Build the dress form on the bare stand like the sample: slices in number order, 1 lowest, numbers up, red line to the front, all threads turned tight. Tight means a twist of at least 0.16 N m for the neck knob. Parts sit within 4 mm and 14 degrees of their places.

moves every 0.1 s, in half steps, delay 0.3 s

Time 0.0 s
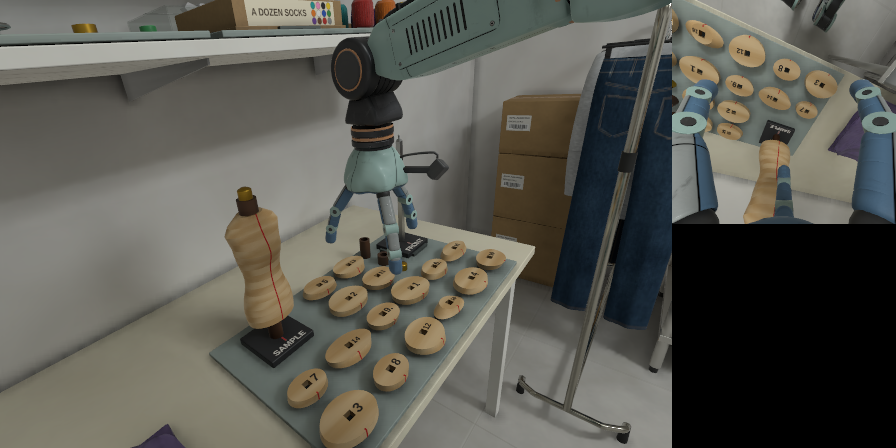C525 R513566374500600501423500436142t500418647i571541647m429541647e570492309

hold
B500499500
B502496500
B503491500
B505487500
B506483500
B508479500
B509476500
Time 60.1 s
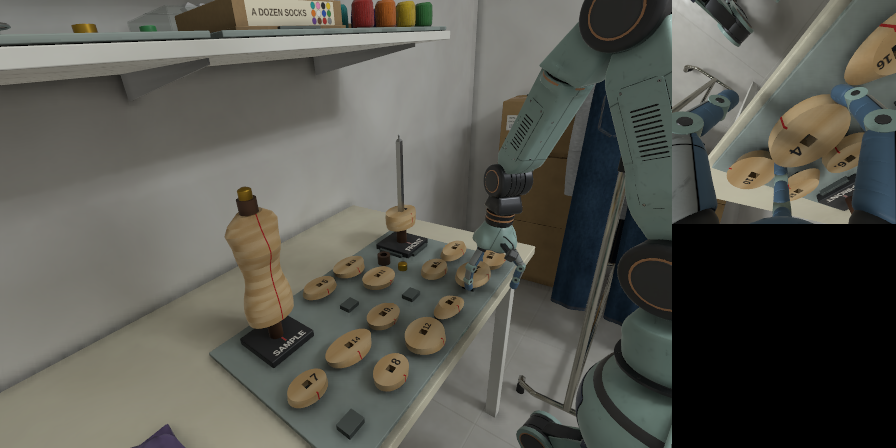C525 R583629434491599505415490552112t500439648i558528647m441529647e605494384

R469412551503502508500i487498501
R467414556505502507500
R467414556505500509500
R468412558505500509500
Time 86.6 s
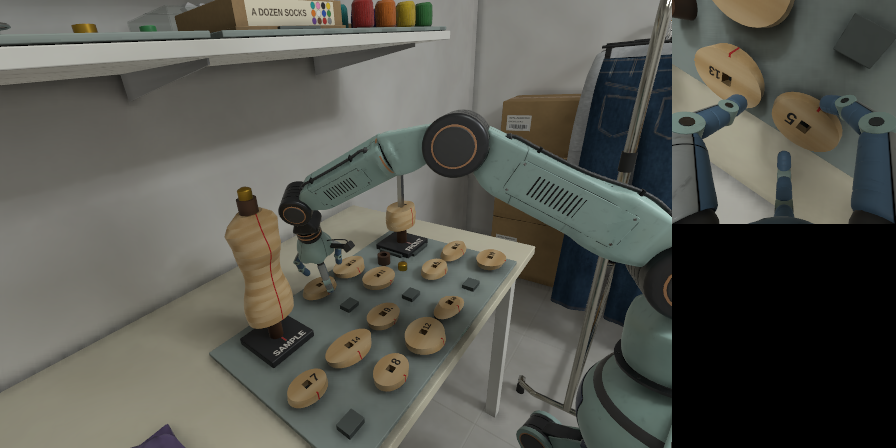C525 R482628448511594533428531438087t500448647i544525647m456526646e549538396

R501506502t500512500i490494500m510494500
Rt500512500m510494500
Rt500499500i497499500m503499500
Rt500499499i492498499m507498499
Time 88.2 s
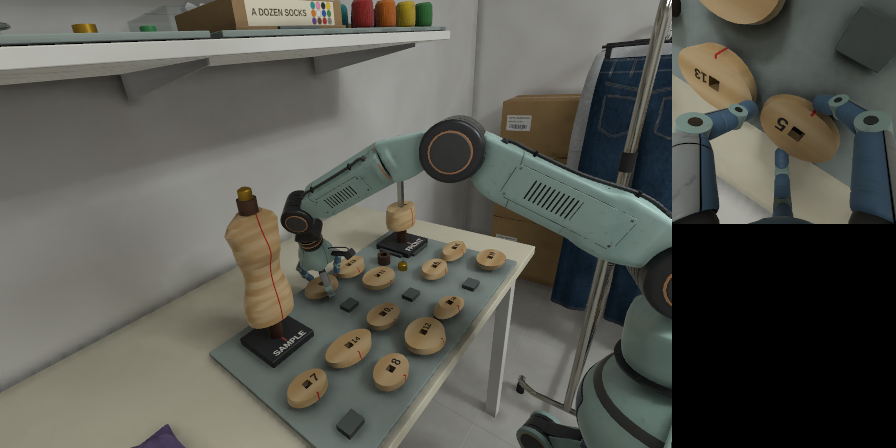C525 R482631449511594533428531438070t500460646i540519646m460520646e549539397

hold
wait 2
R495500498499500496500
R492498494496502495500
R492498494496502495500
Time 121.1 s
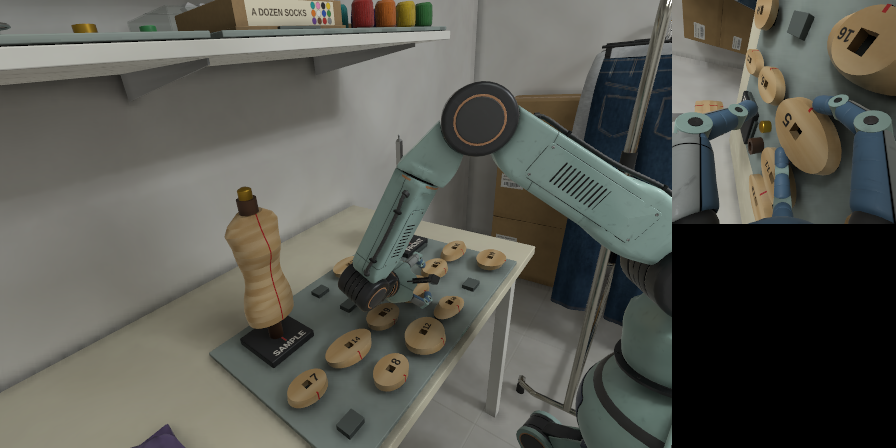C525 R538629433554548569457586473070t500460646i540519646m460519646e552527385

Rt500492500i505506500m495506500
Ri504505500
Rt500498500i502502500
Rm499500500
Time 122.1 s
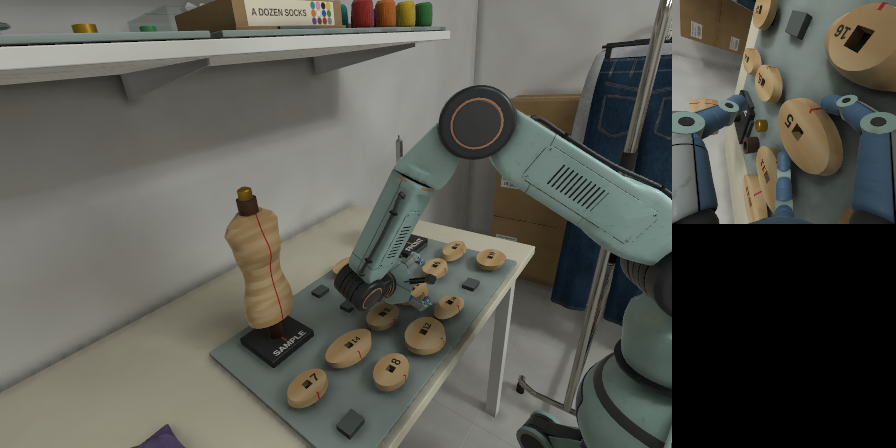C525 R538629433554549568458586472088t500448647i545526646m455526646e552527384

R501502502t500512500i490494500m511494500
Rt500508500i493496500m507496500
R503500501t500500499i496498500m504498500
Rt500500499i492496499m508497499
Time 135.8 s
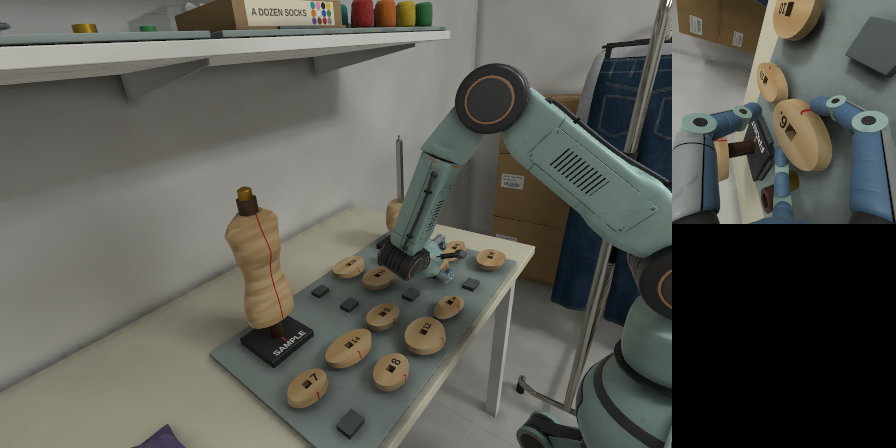C525 R559629456549549572456585472063t500465646i538518646m462518646e563521397

R488412508498502501500
R478406516
R470402523
R468406524500502500500
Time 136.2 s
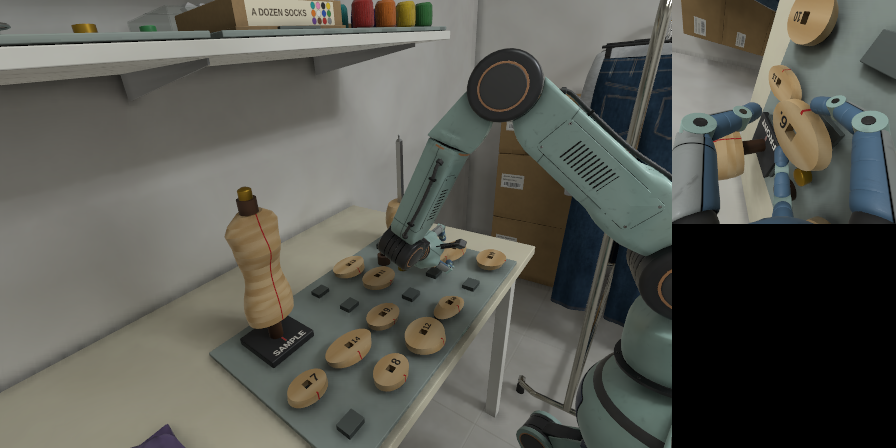C525 R558617457549549572456585471063t500465646i538518646m463518646e571512393

R468406524501502502500
R468406524
R466404525500502500500
R466408525
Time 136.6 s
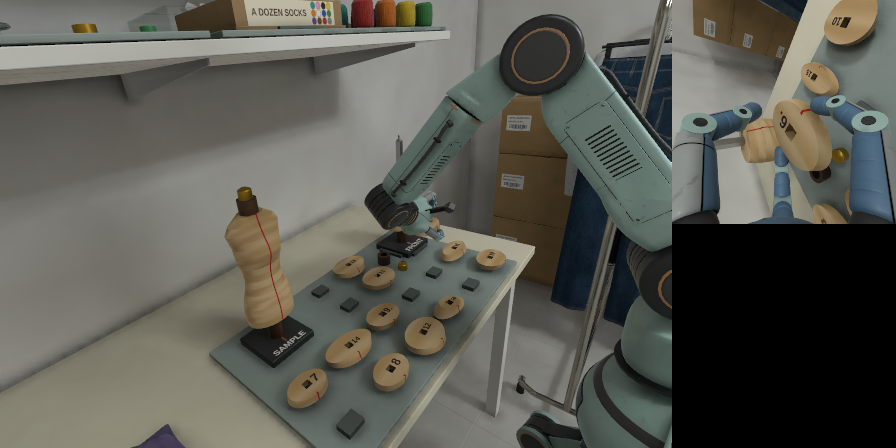C525 R552596461550550570455585471063t500465646i538518646m463518646e579506389

R466408525
R466412525501500502500
R465412527
R463416528500502500500
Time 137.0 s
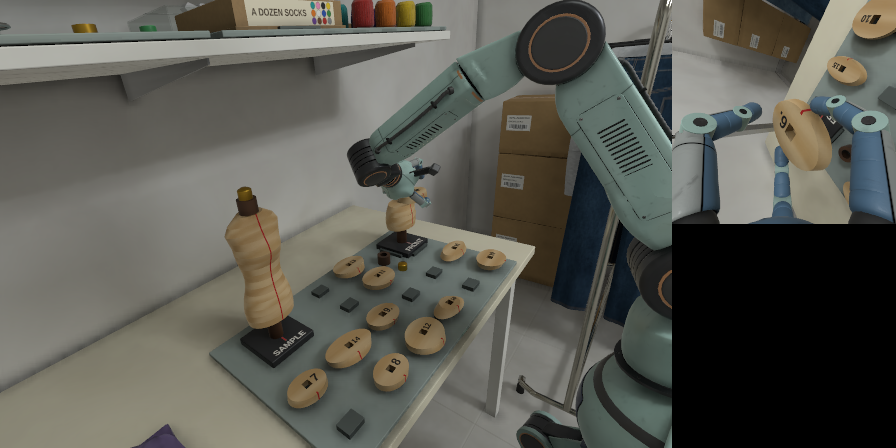C525 R544575467550551570454584471063t500465646i538518646m463518646e581504388

R461422529
R460430531
R462436531
R470454523
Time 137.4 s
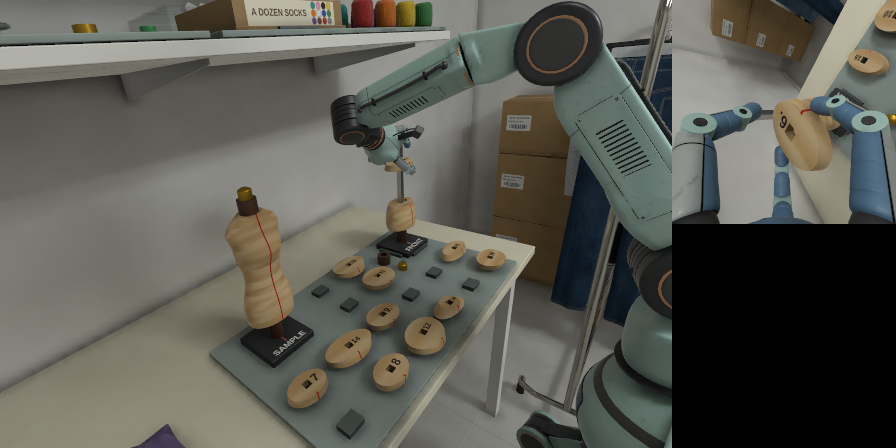C525 R536555473551552569453583471063t500465646i538518646m463518646e578506389

R479472514
R489486506
hold
hold
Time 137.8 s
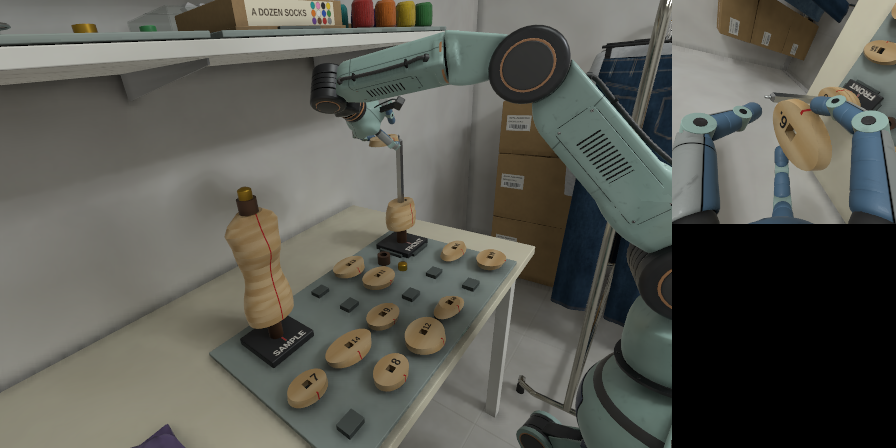C525 R529543478551552569453584471063t500465646i538518646m463518646e572511393

hold
hold
hold
hold
hold
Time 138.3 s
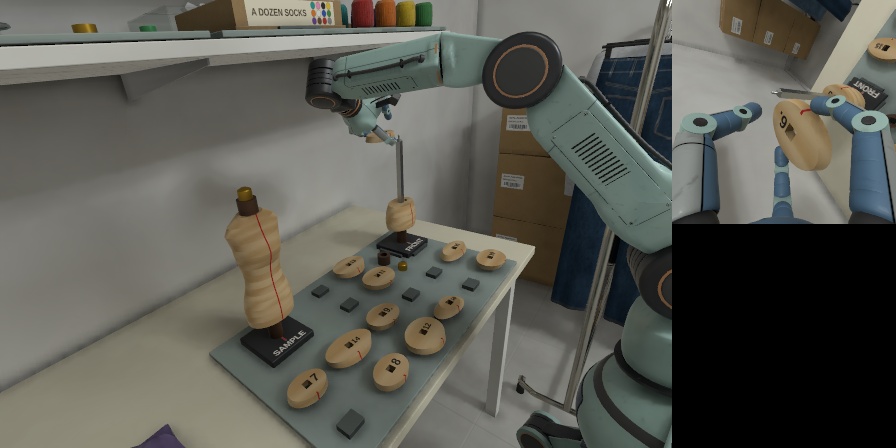C525 R528542479551551569454584472063t500465646i538518646m463518646e572512393

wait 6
R508500512
R518500526
R528498537
R532498542
R533498545
R533498545
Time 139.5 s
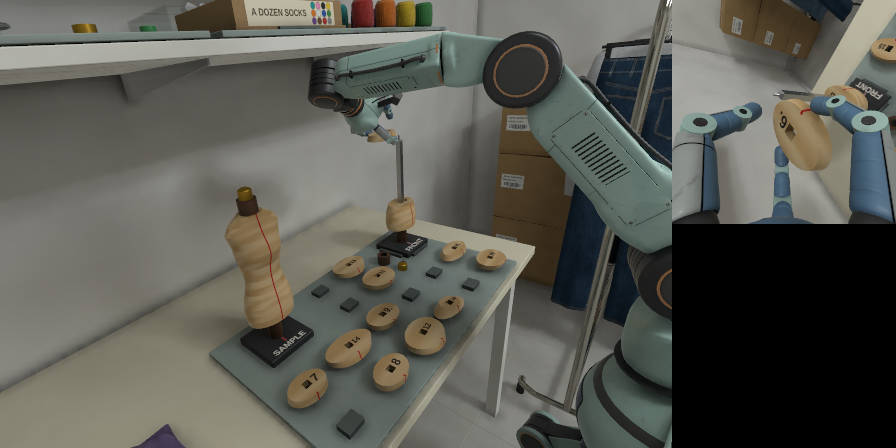C525 R530542481551551569454584472063t500465646i538518646m463518646e572512394

R533500545
R533500544
R525506536
R520512525
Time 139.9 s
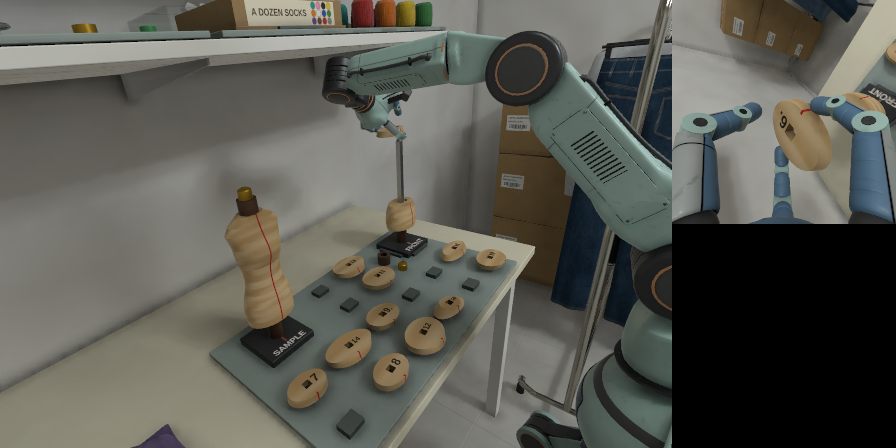C525 R538542492551552569454584472063t500465646i538518646m463518646e576511398

R511518513
R503518503
R499518498
R499518498
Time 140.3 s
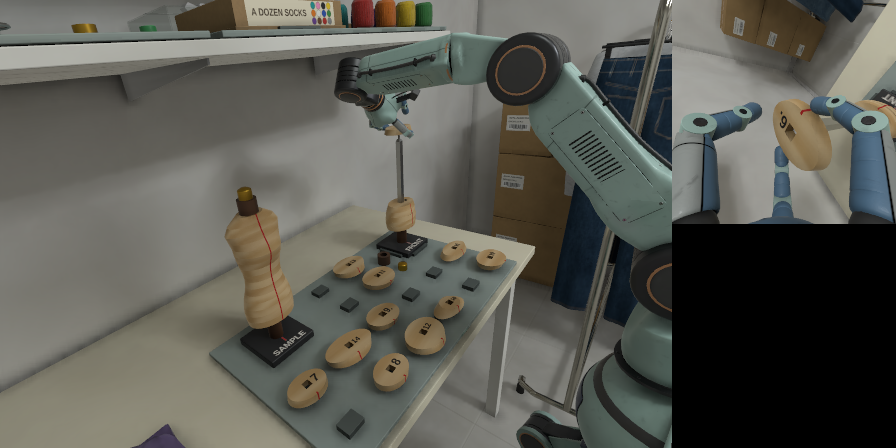C525 R544544499551551569454584472063t500465646i538518646m463518646e578511400

R500518500
R500518500
R500522500
R500524500
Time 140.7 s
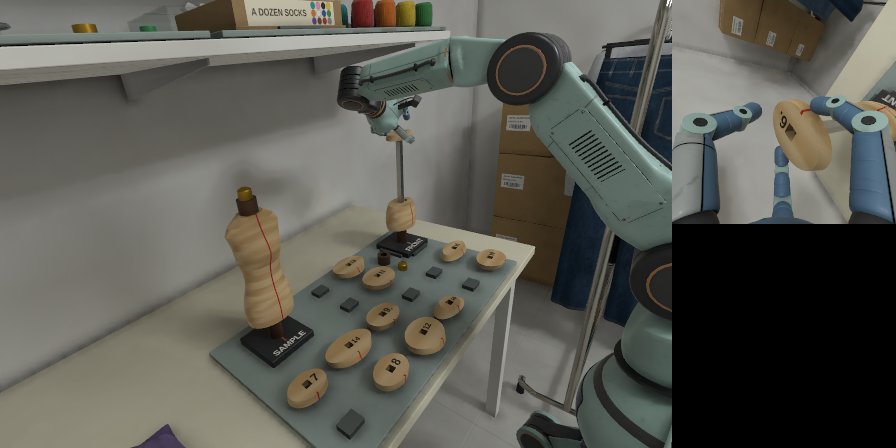C525 R544548499551551569454584472063t500465646i538518646m463518646e577511400

R500530500503500503500
R502536499504500505500
R501544497504500505500
R499556498504500505500
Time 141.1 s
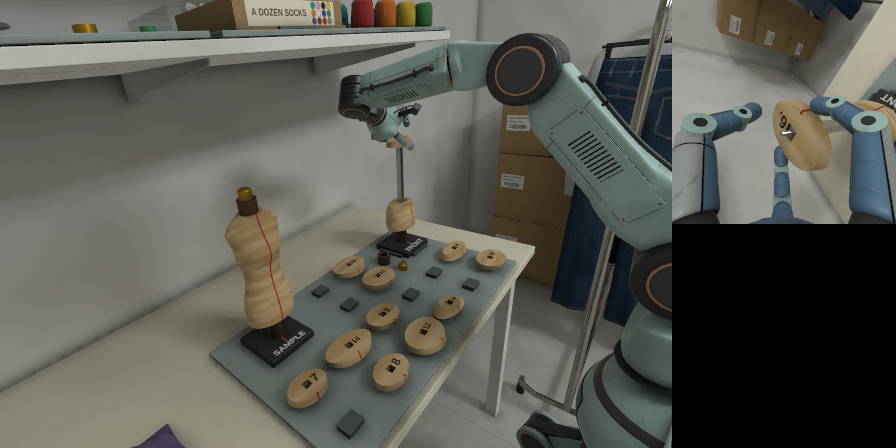C525 R544553499551551569453584472063t500465646i538518646m462518646e577512400

R500574500
R500590500
R500598500
R500596500
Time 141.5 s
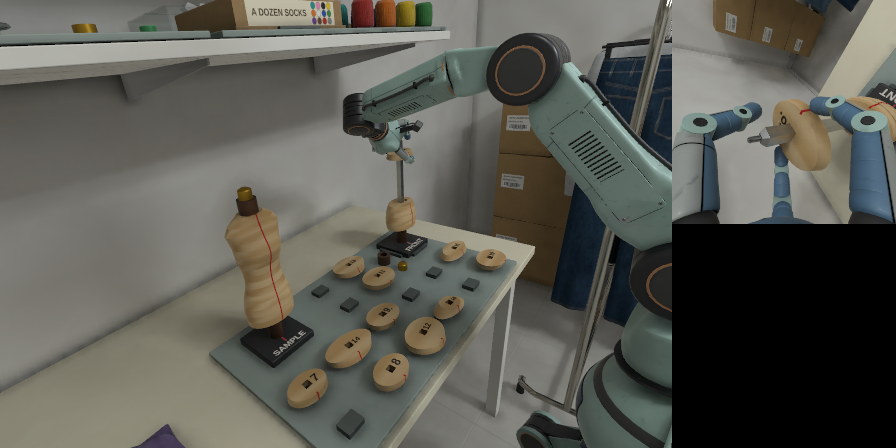C525 R544564499549551571450583475063t500465646i537517646m462518646e577512401

R500586500
R500572500t500499499
R500550500t500496500i494500499m507500499
R499530498t500490501i501504500m499504500
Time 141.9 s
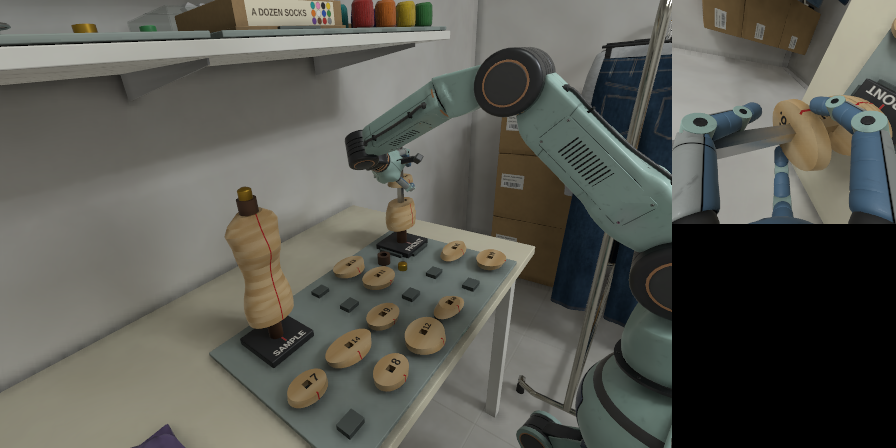C525 R544585500549551571450583475063t500465646i537517646m462518646e572518405

R499512498t500487501i506507500m495507500
R500504500t500489501i506507500m494507500
Ri506506500m495505500
Ri502502500m498502500
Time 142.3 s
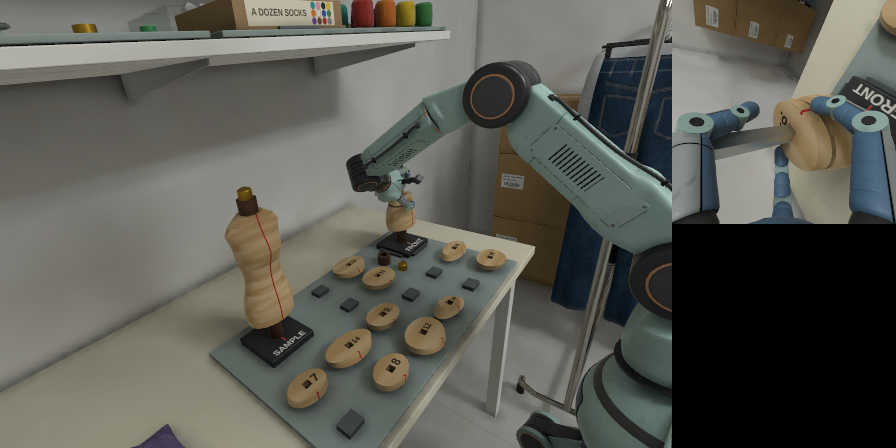C525 R544595499549551571450583475070t500458646i539520646m461520646e570521406

Rt500495500i504503500m495503500
R495496493t500491500i507504500m492504500
R488490485
R476484462499504504500
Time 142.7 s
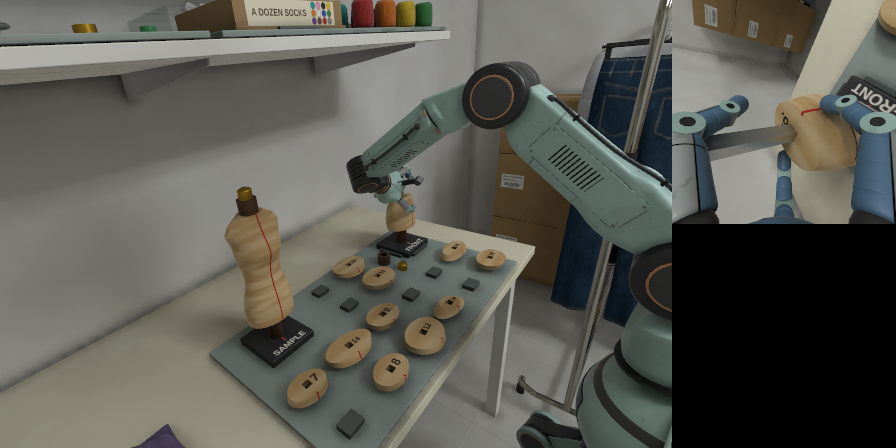C525 R544595500549551571450583475086t500449647i544526646m456526646e570521406

R465480438499510509500i502501500
R458490419497516514500
R457504409495522521500
R456512405494526524500
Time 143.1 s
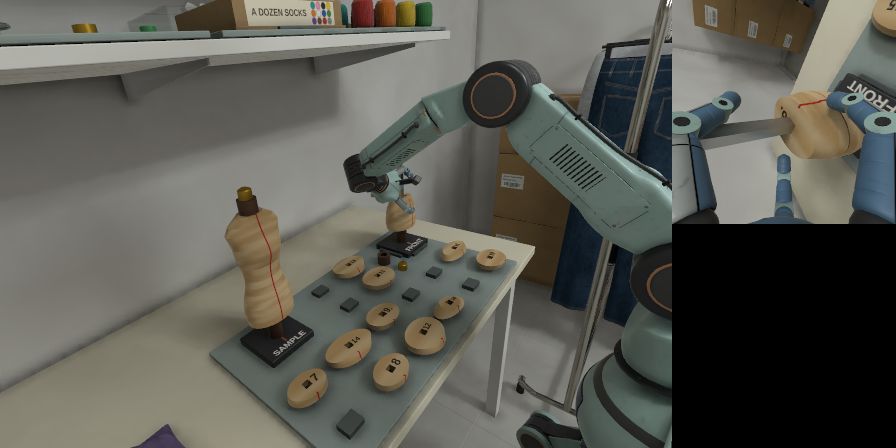C525 R540593493549552570448582475102t500441647i551529646m449529646e569519402

R457514403494528525500
R457514403494528525500
R457514403492528526500
R457514403492528526500
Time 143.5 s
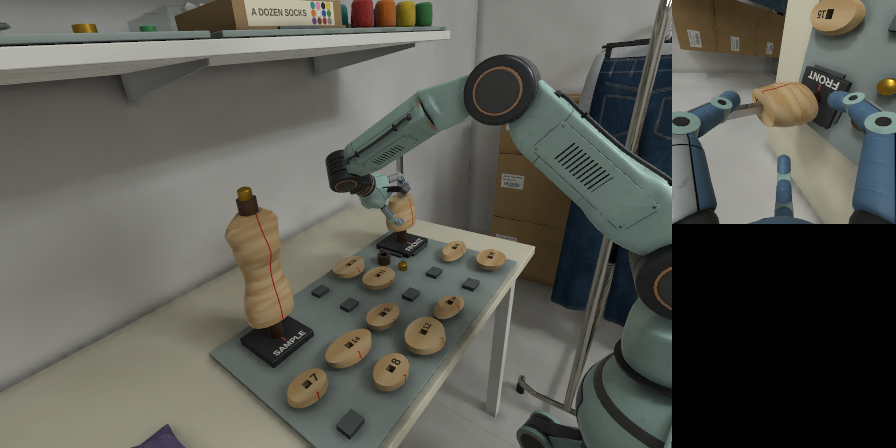C525 R530594473551562560432572483103t500441647i551530646m449529646e566518396

R457514405494528525500
R457514405494528525500
R457514405492528526500
R457512405492528526500
